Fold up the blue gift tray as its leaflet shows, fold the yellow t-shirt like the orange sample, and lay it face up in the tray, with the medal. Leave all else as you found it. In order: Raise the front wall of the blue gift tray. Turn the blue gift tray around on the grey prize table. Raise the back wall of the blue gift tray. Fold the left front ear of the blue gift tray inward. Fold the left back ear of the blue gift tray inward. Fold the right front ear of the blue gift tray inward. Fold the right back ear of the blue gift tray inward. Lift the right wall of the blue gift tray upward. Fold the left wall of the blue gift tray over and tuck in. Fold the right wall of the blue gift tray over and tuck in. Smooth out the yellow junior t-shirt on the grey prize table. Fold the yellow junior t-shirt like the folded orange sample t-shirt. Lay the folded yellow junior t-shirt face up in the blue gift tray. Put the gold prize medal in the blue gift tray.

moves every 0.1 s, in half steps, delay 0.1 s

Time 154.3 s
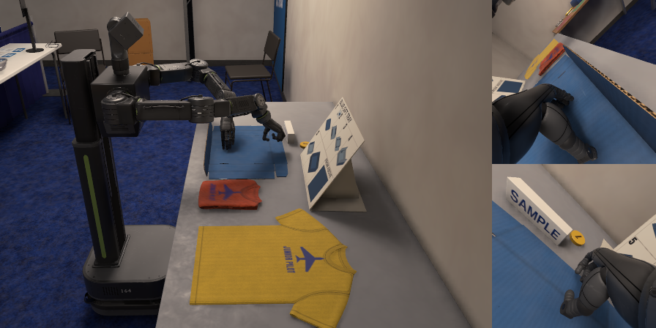C528 R528692671493600500600507504020t513517590i514562591m505537563r492534556l482533550e459634613 L476699682501600497496503600081t514509602i518411604m503410605r489410602l476412586e441641769

hold
Lt495497500
hold
hold
Lm499509504
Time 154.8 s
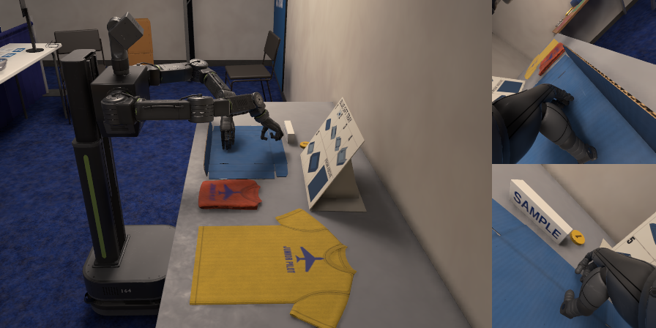C528 R527691671492600500600508504020t513517590i514562591m505537563r492534556l482533550e459634613 L476699682501600497496503600081t514509602i518411604m503410605r489410602l476412586e441641769

hold
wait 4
Lm498509502
hold
hold
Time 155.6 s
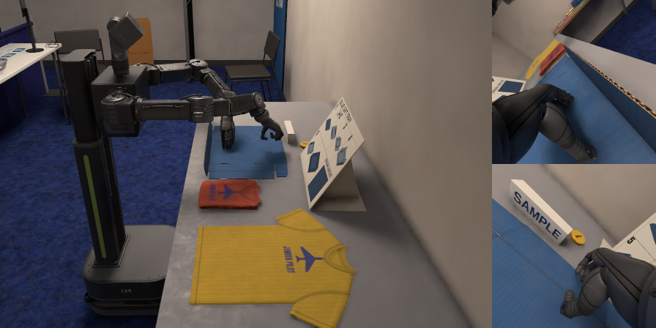C528 R527691671492600500600508504020t513517590i514562591m505537563r492534556l482533550e459634613 L476698682501600497495503600081t513508602i518411604m504410606r489410602l476412586e440641769

hold
Lt495497500
hold
hold
hold
hold
hold
Lt494497500
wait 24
Lt494497500
hold
hold
hold
hold
hold
hold
Lm498508502
hold
hold
Lm498508503
hold
hold
hold
hold
hold
hold
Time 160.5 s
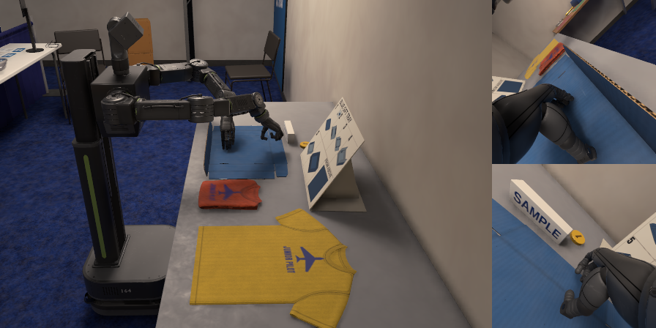C528 R527691671492600500600508504020t513517590i514562591m505537563r492534556l482533550e459634613 L476699682501600497495503600081t513508602i518411604m503410605r489410602l476412586e440641769

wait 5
Lm499508504
hold
Lt494497500
hold
hold
hold
Lt495498500m498509502
Lt496498500
hold
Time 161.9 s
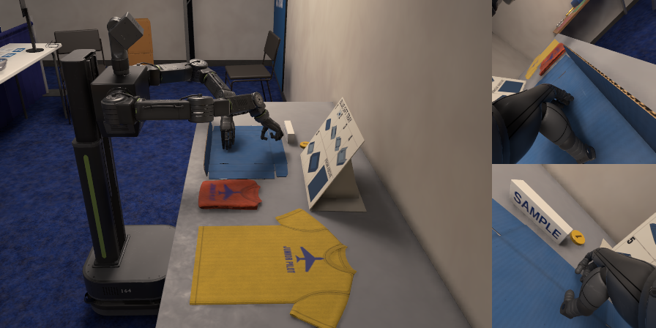C528 R527691671492600500600508504020t513517590i514562591m505537563r492534556l482533550e459634613 L476698682501600497495503600081t512508602i518411604m504410606r489410602l476412586e440641769

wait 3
Lt497498501
hold
Lm498508502
Lt497497500
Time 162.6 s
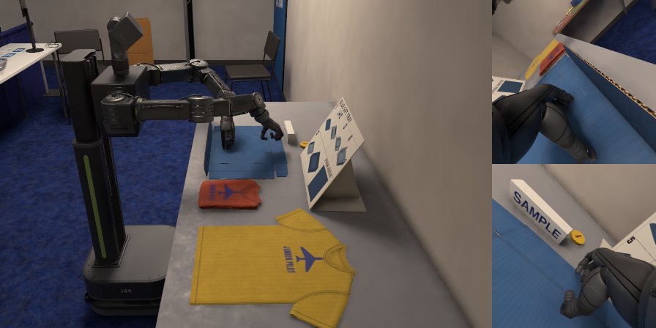C528 R527691671492600500600508504020t513517590i514562591m505537563r492534556l482533550e459634613 L476698682501600497496503600081t512509603i518411604m503411605r489410602l476412586e440641769

hold
Lt498497500m498507503
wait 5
Lt498498500
Lt499498500
hold
hold
Lt499498501
hold
hold
hold
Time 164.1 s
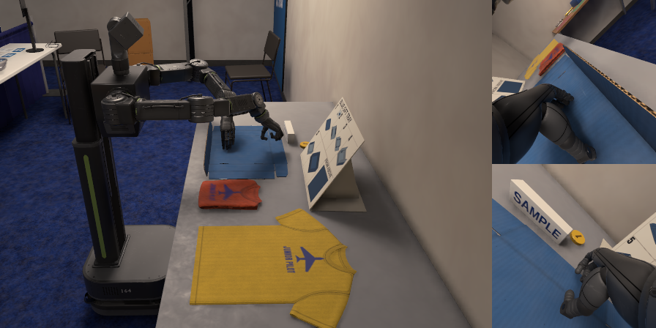C528 R527691671492600500600508504020t513517590i514562591m505537563r492534556l482533550e459634613 L476698682501600497496503600081t512508603i518411604m503411605r489410602l476412586e441641769

Lm498507503
Lt500498500
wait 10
Lt500498501
hold
Lt501498501
Lm497507502
Lt501498500
Lm497506502
hold
hold
hold
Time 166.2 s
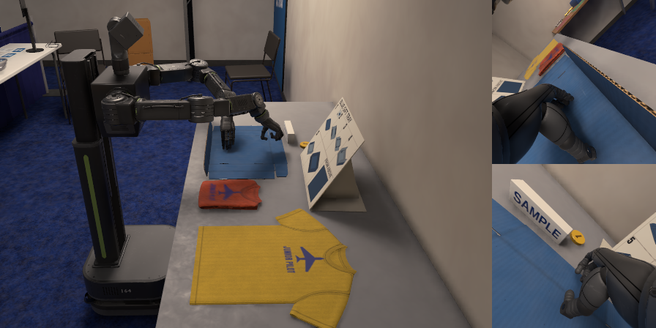C528 R527691671492600500600508504020t513517590i514562591m505537563r492534556l482533550e459634613 L476698682501600498496502600081t513508603i518411604m503411605r489410602l476412586e441641768

hold
hold
hold
hold
hold
hold
hold
Lt502499501m497507503
hold
hold
Lm497506503
Lt502498500
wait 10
Lm497506502
hold
hold
hold
hold
Lt503499500
hold
hold
hold
hold
hold
hold
hold
hold
Lm497506503
hold
hold
hold
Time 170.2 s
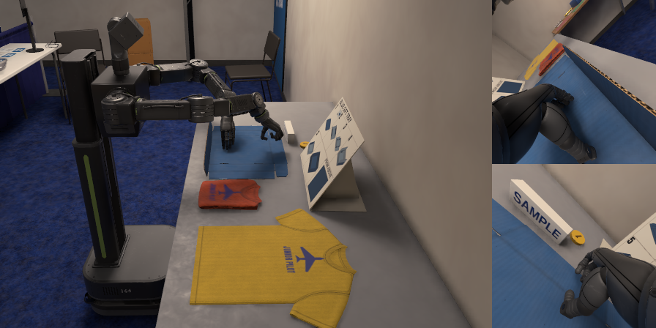C528 R527691671492600500600508504020t513517590i514562591m505537563r492534556l482533550e459634613 L476699682501600497497503600081t513508602i518411604m503410605r489410602l476412586e441641768

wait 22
Lm496506502
hold
hold
hold
hold
hold
hold
hold
hold
Lm497506503
hold
hold
hold
hold
hold
hold
hold
R511504496500490500500
R518506494500480500500
R525508492502474501500
R528508492502472501500
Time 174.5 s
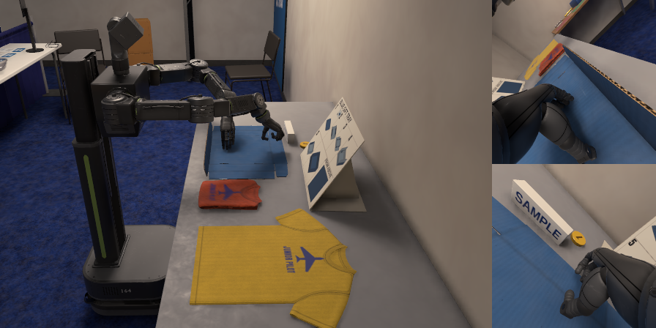C528 R528692671492600499599508509020t513517590i514562591m505537563r492534556l482533550e459634613 L476698682501600497497503600081t513508602i518411604m503410605r489410602l476412586e441641768

R528508492502472501500
R528508492500472500500
R528510492500472500500
R525514492500474500500
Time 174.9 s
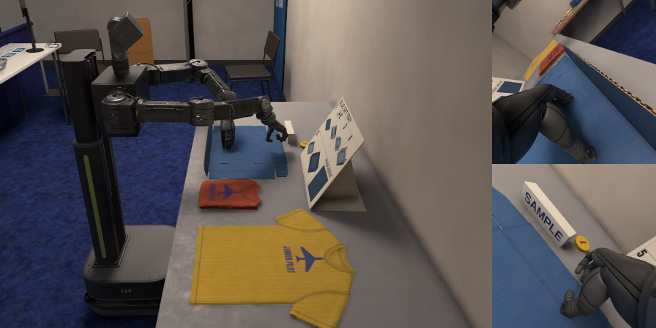C528 R533693670491600498596509525020t513517590i514562591m505537563r492534556l482533550e459637614 L476698682501600497497503600081t513508602i518411604m503410605r489410602l476412586e441641769

R524518494500476500500
R522520495500478500500
R518524497500482500500
R513526497501488498500
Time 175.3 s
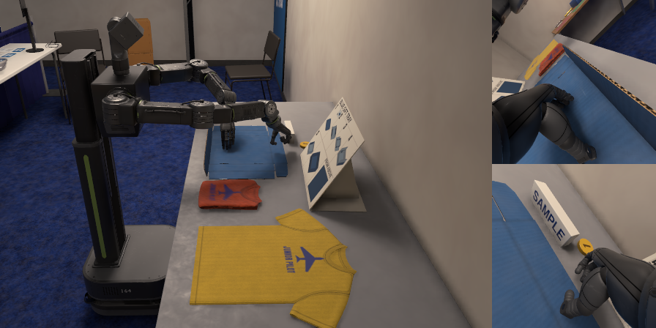C528 R537696669491600497591509541020t513517590i514562591m505537563r492534556l482533550e458642619 L476698682501600497497503600081t513508602i518411604m503410605r489410602l476412586e440641769

R507530498
R503528497 Lm497506502
R501522498
hold
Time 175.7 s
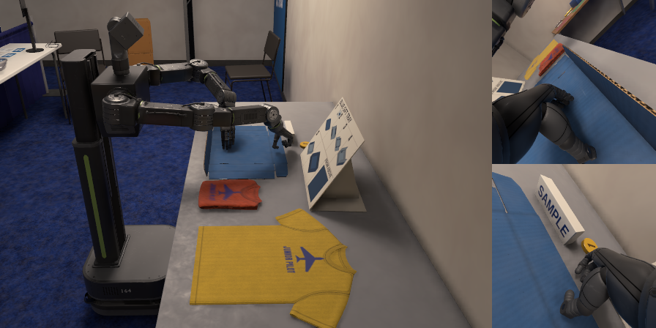C528 R538700668492600497589509545020t513517590i514562591m505537563r492534556l482533550e458645621 L476698682501600497497503600081t513508602i518411604m503410605r489410602l476412586e441641768

hold
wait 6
R501502498
R501504498
Lm497506503
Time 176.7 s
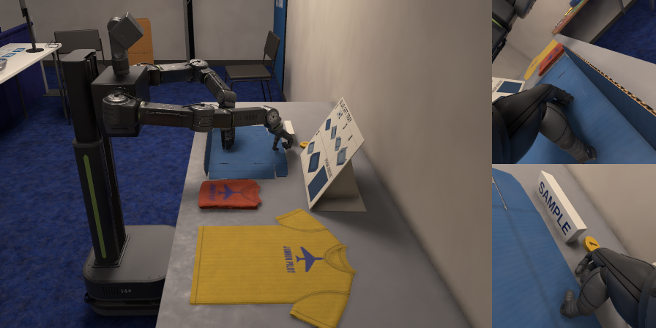C528 R538701668492600497589509544020t513517590i514562591m505537563r492534556l482533550e458645621 L476699682501600498497502600081t513508602i518411604m503410605r489410602l476412586e441641768

R500504500
R500504500
R501506498
R501506498
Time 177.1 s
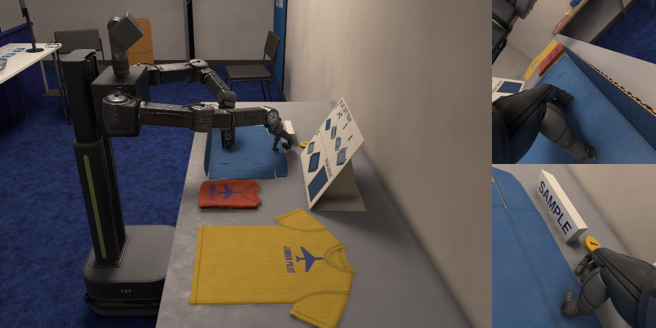C528 R538702669492600497589509545020t513517590i514562591m505537563r492534556l482533550e458645621 L476698682501600497497503600081t513508602i518411604m503410605r489410602l476412586e441641768

R501506498
R500506497
hold
R500508497
hold
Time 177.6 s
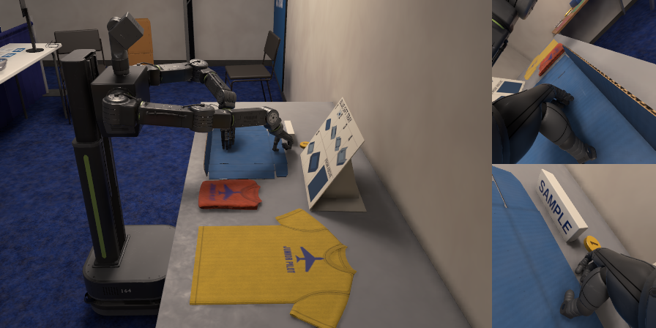C528 R538702668492600497589508545020t513517590i514562591m505537563r492534556l482533550e458646622 L476698682501600497496503600081t513508602i518411604m503410605r489410602l476412586e441641768

R501502498
hold
hold
Ri499501501
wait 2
Ri499501501
hold
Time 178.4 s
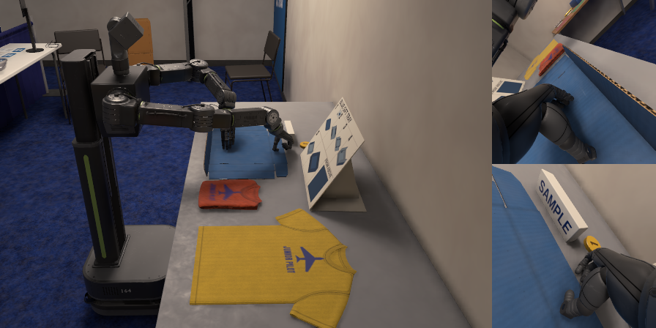C528 R539702668492600497589508545020t513517590i514561591m505537563r492534556l482533550e458646622 L476698682501600497496503600081t513508602i518411604m503410605r489410602l476412586e441641768

hold
Ri499501501
R500502497
R498502499
R497502497i499501501
R496504499
R494504498i500501501
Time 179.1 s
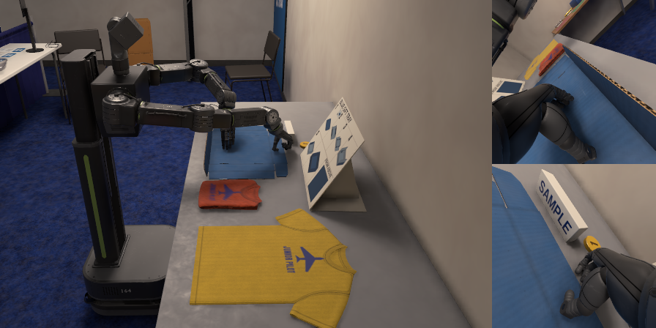C528 R538702668492600497589508545020t513517590i514562592m505537563r492534556l482533550e458645621 L476698682501600497496503600081t513508602i518411604m503410605r489410602l476412586e441641768

R494504498
R494504498499498502500i500500501
R496504499
R496504499
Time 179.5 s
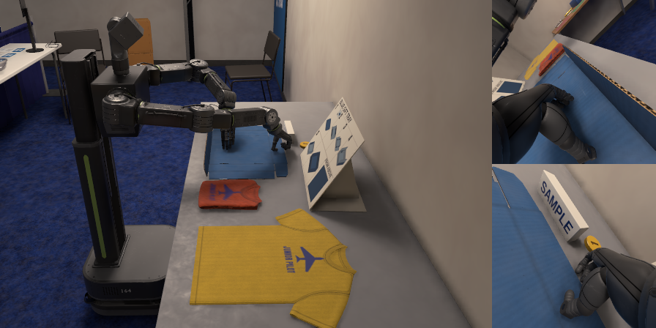C528 R537702668492600497589509545020t513517590i513563592m505537563r492534556l482533550e458645619 L476698682501600497496503600081t513508602i518411604m503410605r489410602l476412586e441641768

R494504501i500499501
R493504499
R493506499
R493506499i500498500
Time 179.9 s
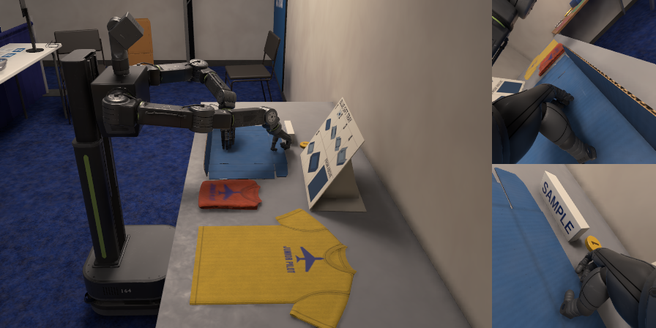C528 R537702668492600496589508545021t513517590i513564592m505537563r492534556l482533550e458645618 L476698682501600497496503600081t513508602i518411604m503410605r489410602l476412586e441641769

R493506499
R493506499i500496499
R492508501i501494499
R492508501
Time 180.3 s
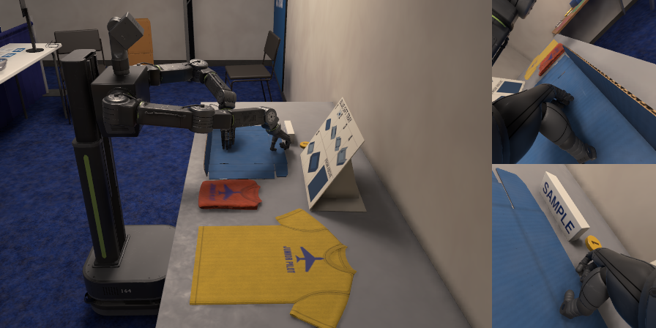C528 R536702668492600497589508545022t513517590i513566592m505537563r492534556l482533550e458645616 L476698682501600497496503600081t513508602i518411604m503410605r489410602l476412586e441641769

R492506501i501492499
R489506501i501491499
R489508501i501489498
R501500498500500500500i502488498
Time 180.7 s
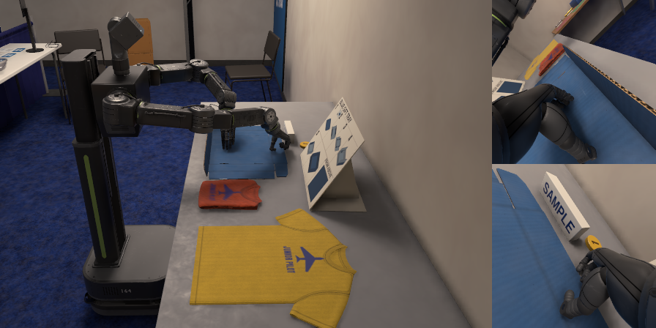C528 R535701668493600497589508545023t513517590i513568593m505537563r492534556l482533550e458644616 L476698682501600497497503600081t513508602i518411604m504410605r489410602l476412586e440641769

Ri502486497
Ri502485497
Ri502487496
R496502499i502487495
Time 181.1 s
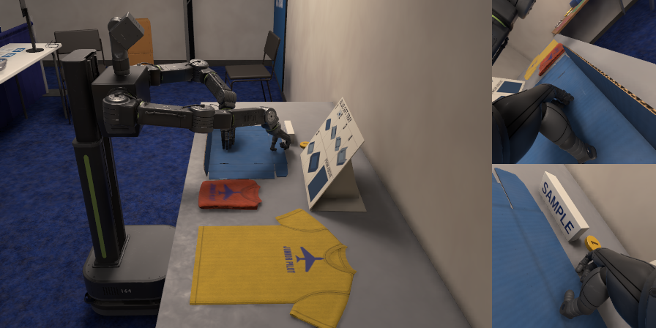C528 R536701668493600496589508544021t513517590i513565593m505537563r492534556l482533550e458644616 L476698682501600497497503600081t513508602i518411604m504410605r489410602l476412586e440641769

Ri502486495
hold
Ri503486494
Ri503485494
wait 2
Ri503484493
Lm496506502
hold
Ri503484493
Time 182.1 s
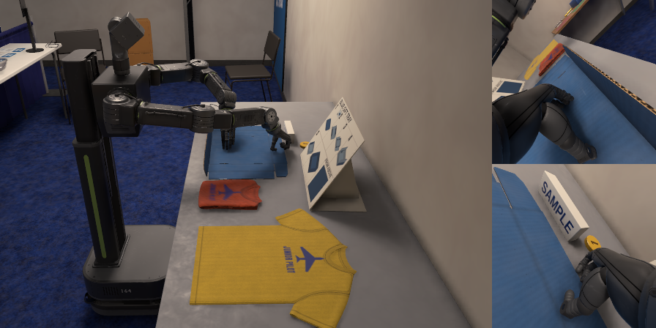C528 R536702668493600496589508544021t513517590i513564592m505537563r492534556l482533550e458644616 L476699682501600498497503600081t513508602i518411604m504410605r489410602l476412586e440641769

Ri503483492
hold
Lm495507503
hold
Ri503483492
Ri503482492
hold
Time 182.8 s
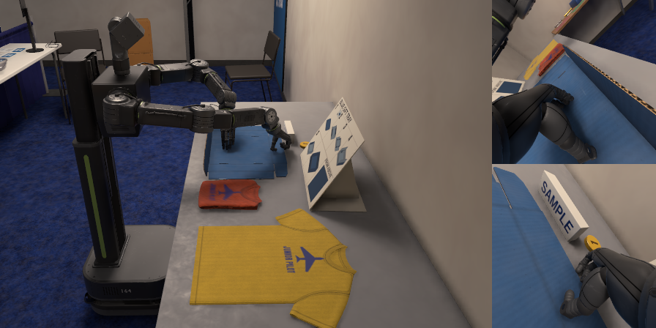C528 R537702668493600496589508544020t513517590i513563591m505537563r492534556l482533550e458644616 L476698682501600497497503600081t514508602i518411604m504410605r489410602l476412586e440641769

hold
hold
Lm494507503
Ri503482492
hold
hold
Ri504481492 L500524503
Lm494507502
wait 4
Lm493508502
hold
hold
Ri503482491
Lm494508503
hold
Ri503482491
hold
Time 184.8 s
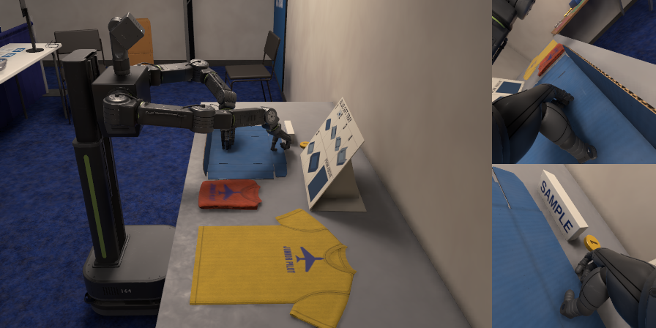C528 R537702668493600496590508544020t513517590i514562591m505537563r492534556l482533550e458644616 L476698682501600498497502600081t514508602i518411604m503410605r489410602l476412586e440641769

hold
R492502501
hold
R492504501
Lm495509503
R492506501
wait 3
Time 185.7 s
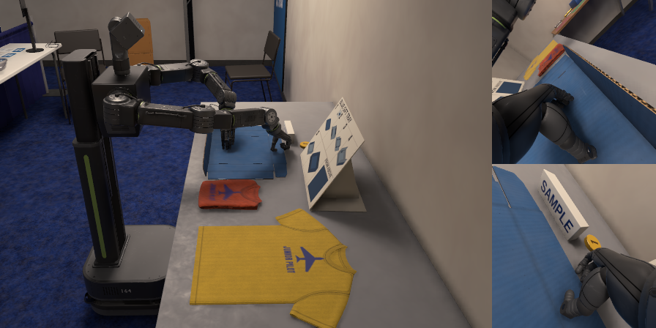C528 R537702668493600496590508544020t513517590i514562591m505537563r492534556l482533550e458644616 L476698682501600497497503600081t514508602i518411604m503410605r489410602l476412586e440641769

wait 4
Ri503483492
hold
hold
R494500501
R494496501
R494492501 Lm495510503
R492488501
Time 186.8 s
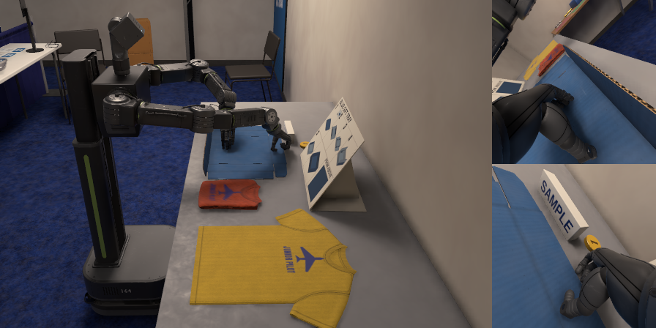C528 R537701668493600496589508544019t513517590i514561591m505537563r492534556l482533550e458644617 L476698682501600497497503600081t514508602i518411604m503410605r489410602l476412586e440641769

R492486501i503484492 Lm496510503
R493486499
R493486499
R492484501i503485492
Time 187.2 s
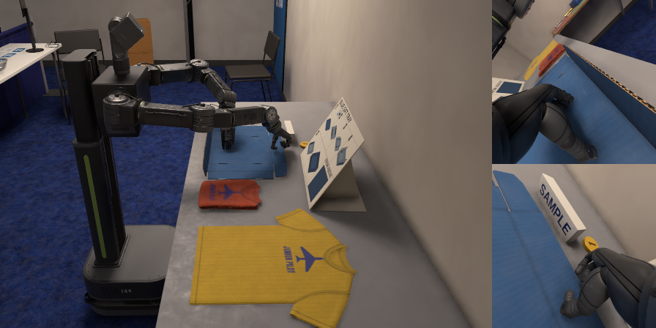C528 R537699668493600496589508544019t513517590i514561591m505537563r492534556l482533550e458643616 L476698682501600497497503600081t514508602i518411604m503410605r489410602l476412586e440641769

R492484501 Lm495510502
R492484501
R496484499i499502501
R497488500i497512506 L503526503
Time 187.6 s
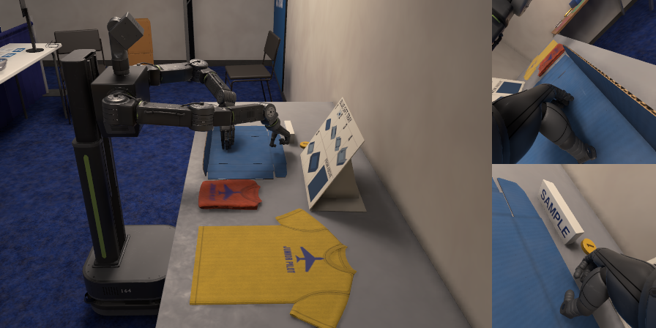C528 R535696668493600496589508544013t513517590i516548585m505537562r492534556l482533550e458641614 L476698682501600497497503600081t513508602i518411604m502410605r489410602l476412586e440641769

R496488499i497513506
R491486498 Lm497510503
R488486498i499504501
R487486500i500502501
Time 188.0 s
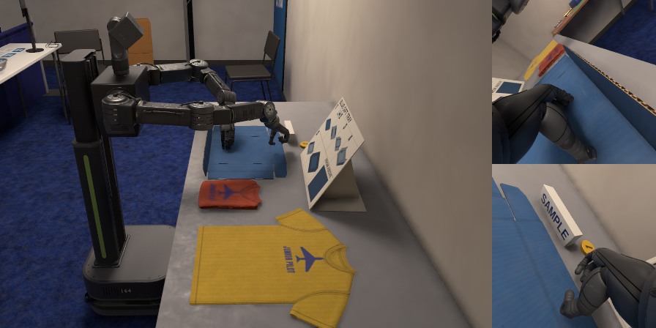C528 R534694668493600496589508545019t513517590i514560591m505537563r492534556l482533550e458640613 L476699682501600497497503600081t513508602i518411604m503410605r489410602l476412586e441641768

R486488498
R486490498
R490494497
R496496499
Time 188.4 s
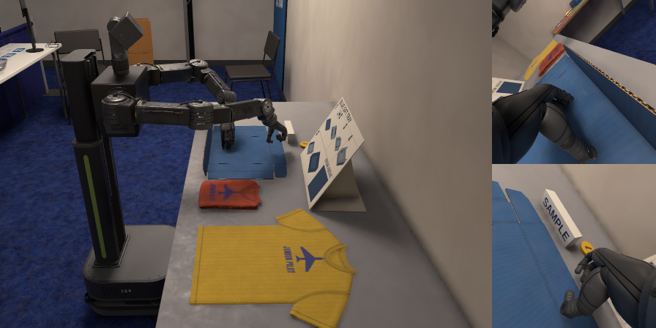C528 R532692668493600496589508544020t513517590i514562592m505537563r492534556l482533550e458638610 L476699682501600497497503600081t513508602i518411604m503410605r489410602l476412586e441641768

hold
Lm497510503
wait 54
Lm497510504
hold
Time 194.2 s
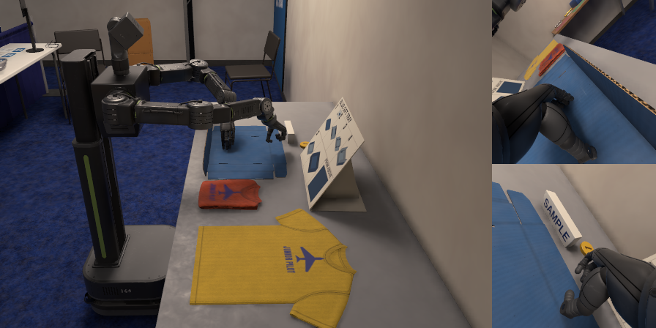C528 R531691668493600496589508545020t513517590i514562592m505537563r492534556l482533550e458638609 L476698682501600497497503600081t514508602i518411604m503410605r489410602l476412586e441641768

hold
Lm497510503
L500528503
hold
Lm496510502
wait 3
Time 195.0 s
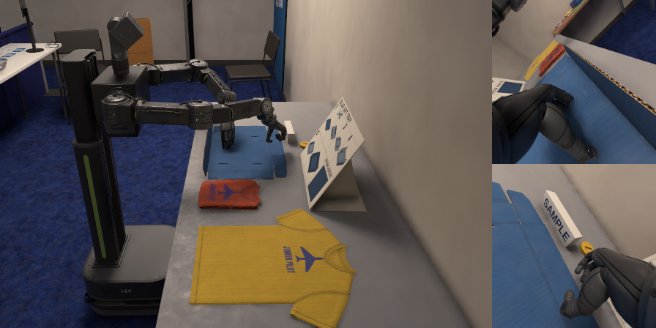C528 R531691668493600496589508545020t513517590i514562592m505537563r492534556l482533550e458638609 L476698682501600497497503600081t514508602i518411604m503410606r489410602l476412586e440641769

hold
hold
hold
hold
Lm497509502
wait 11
Lm497510503
hold
hold
hold
hold
hold
hold
Lm497510504
hold
hold
hold
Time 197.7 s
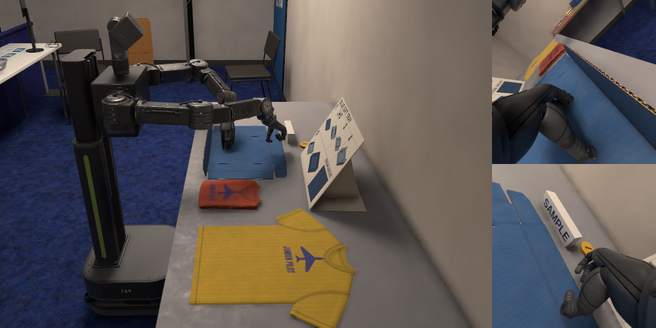C528 R531691668493600496589508545020t513517590i514562592m505537563r492534556l482533550e458638609 L476698682501600497497503600081t514508602i518411604m503410605r489410602l476412586e440641769

hold
hold
Lm497510502
hold
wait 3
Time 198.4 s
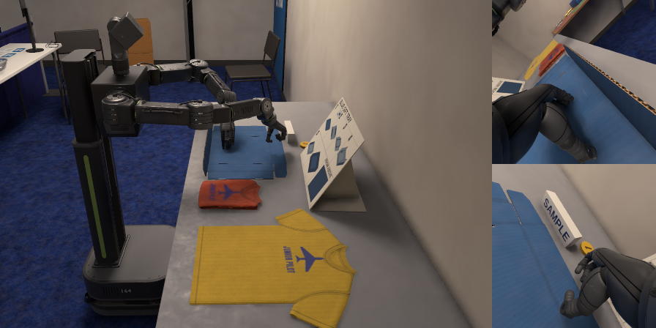C528 R531691668493600496589508545020t513517590i514562592m505537563r492534556l482533550e458638609 L476698682501600497497503600081t513508602i518411604m503410605r489410602l476412586e440641769

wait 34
Lm496509503
hold
hold
hold
hold
hold
hold
hold
hold
hold
hold
Lm497510502
hold
hold
hold
hold
Lm497509503
hold
hold
hold
Lm497510504
hold
hold
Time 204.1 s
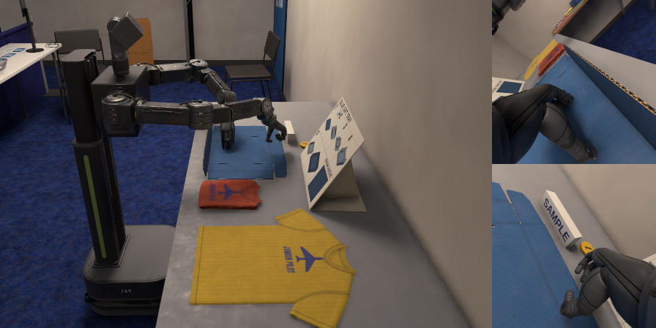C528 R531691668493600496589508545020t513517590i514562592m505537563r492534556l482533550e458638609 L476698682501600497497503600081t513508602i518411604m503410605r489410602l476412586e440641769

Lm497510503
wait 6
Lm497510502
hold
hold
hold
hold
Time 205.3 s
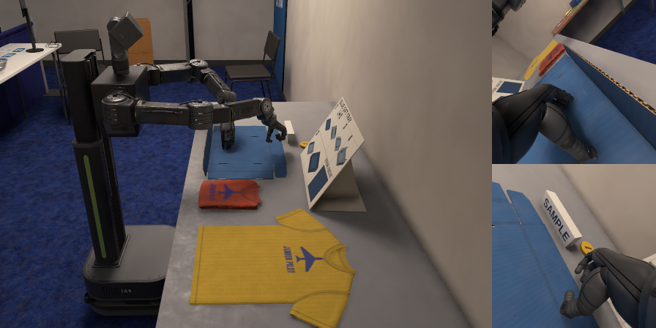C528 R531691668493600496589508545020t513517590i514562592m505537563r492534556l482533550e458638609 L476699682501600497497503600081t513508602i518411604m503410605r489410602l476412586e441641768

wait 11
Lm497509503
hold
hold
hold
hold
hold
hold
hold
hold
hold
Lm497510504
hold
hold
Lm497510503
hold
hold
Lm497510502
L500530503
hold
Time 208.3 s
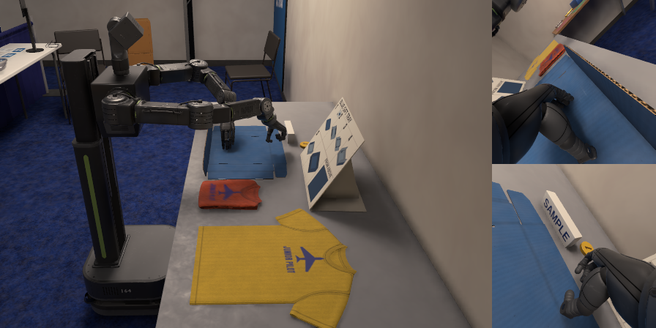C528 R531691668493600496589508545020t513517590i514562592m505537563r492534556l482533550e458638609 L476698682501600497497503600081t513508602i518411604m503410606r489410602l476412586e440641769

hold
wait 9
R508508499500504500500 Lm497509503
R518512500500506500500
R524516499500508500500
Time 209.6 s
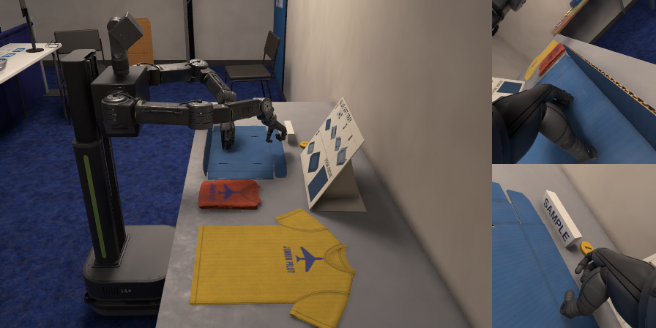C528 R532692668493600497589508544020t513517590i514562592m505537563r492534556l482533550e458638609 L476698682501600497496503600081t513508602i518411604m503410605r489410602l476412586e441641769

R526518500500510500500
R523520501500510500500
R520524501500508500500
R516526500500506497500
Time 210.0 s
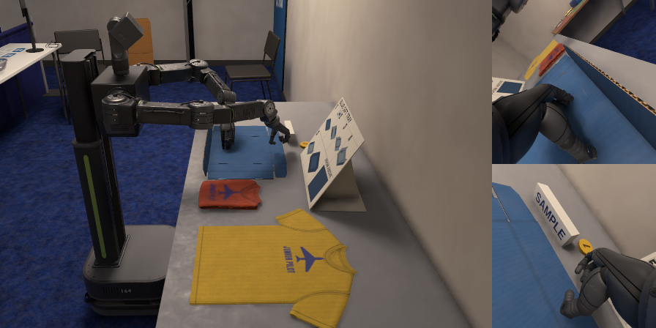C528 R535694668492600497592508539020t513517590i514562592m505537563r492534556l482533550e459640615 L476698682501600497496503600081t513508602i518411604m503410605r489410602l476412586e440641769

R511528499
R506530499500504500500
R503528500500502500500
R501520498
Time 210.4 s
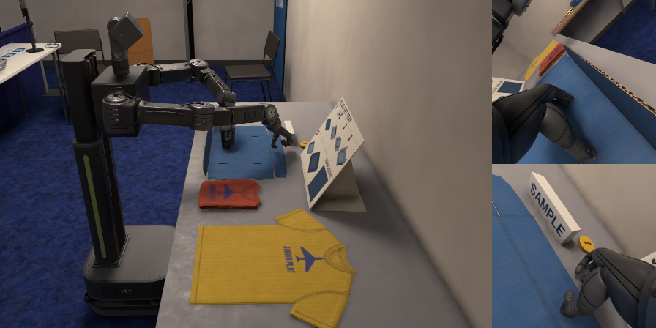C528 R537699668493600497593508536020t513517590i514562592m505537563r492534556l482533550e458643618 L476698682501600497496503600081t513508602i518411604m503410605r489410602l476412586e440641769

hold
hold
hold
hold
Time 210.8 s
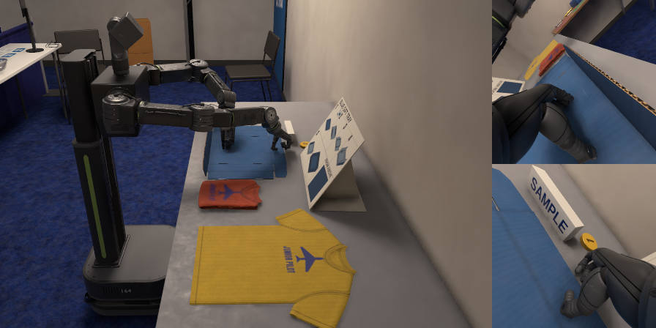C528 R537701668493600497593508536020t513517590i514562592m505537563r492534556l482533550e458644618 L476698682501600497496503600081t513508602i518411604m503410605r489410602l476412586e440641769

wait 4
R502504501
hold
R500506500
R501506498
R501506498
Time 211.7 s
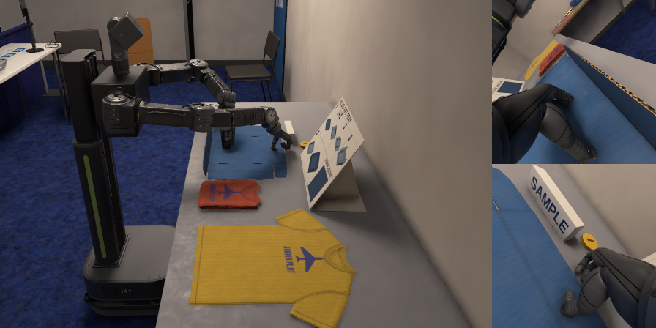C528 R537702668493600497593508536020t513517590i514562592m505537563r492534556l482533550e458644619 L476698682501600497496503600081t513508602i518411604m503410605r489410602l476412586e441641769

hold
R500506500 Lm497509502
hold
R500508500
R501502498
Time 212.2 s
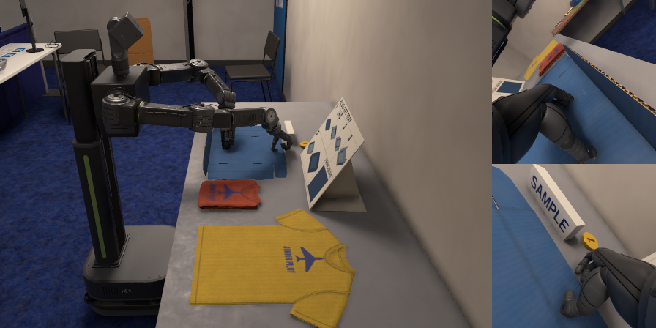C528 R538702668493600497593507536020t513517590i514562591m505537563r492534556l482533550e458645619 L476699682501600498497502600081t513509602i518411604m503410605r489410602l476412586e441641768

Ri499500501
hold
Lm497509503
R500502500
hold
Lm498509504
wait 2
Ri499501500
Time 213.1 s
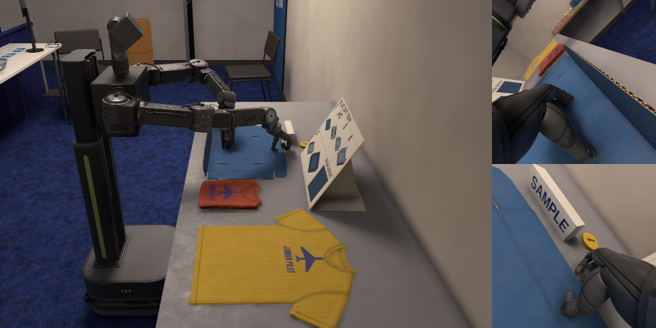C528 R538702668493600497593508536020t513517590i514561592m505537563r492534556l482533550e458645619 L476698682501600497496503600081t513508602i518411604m503410605r489410602l476412586e440641769

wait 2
R498504499
R496504499
R496504499
R496504499
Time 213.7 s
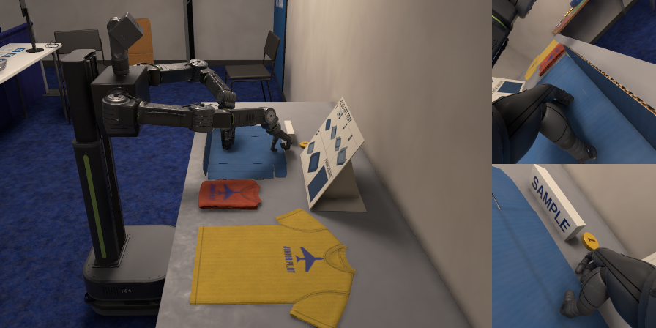C528 R537702668493600497593507536020t513517590i514562591m505537563r492534556l482533550e458644618 L476698682501600497496503600081t513508602i518411604m504410605r489410602l476412586e440641769

R496506499
R494506498i500500501 Lm497510502
hold
R494506498i500499501
